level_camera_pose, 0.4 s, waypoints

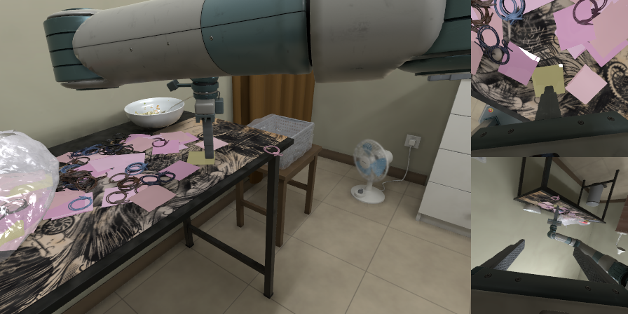R 471 152 778, -100 7 1, -1 6 -100, 128. L -83 370 745, -1 100 0, -3 0 100, 0. Camera 1136, -1 46 89, 100 2 0
R618538445400507501499506400128 L479593436499600500497500600000

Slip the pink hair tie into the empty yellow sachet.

L494593433500600499503501600000
